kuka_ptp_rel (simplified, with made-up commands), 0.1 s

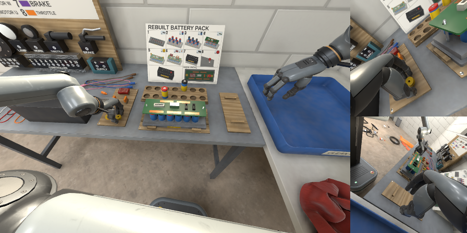R joints 52 79 -32 93 125 -93 -65, 533 -305 174, 0 0 -100, -10 99 0, 42, tips 17 18 124, 26 76 125, 6 76 125, -13 40 67. L joints 47 113 -65 126 -114 37 -127, 450 333 26, -1 0 -100, -100 -9 1, 33, tips 17 -23 124, 26 -71 125, 6 -72 124, -13 -40 66. Torso joints 547. Base. Head 9 52. Camera 125 12 496, 61 10 -78, 16 -99 0

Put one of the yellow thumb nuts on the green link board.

R: GRIP(42.2)
L: GRIP(24.9)
L: SET_index({index_x -0.1, index_y 1.3, index_z 0.0})
L: SET_middle({middle_x 0.0, middle_y 1.0, middle_z 0.0})
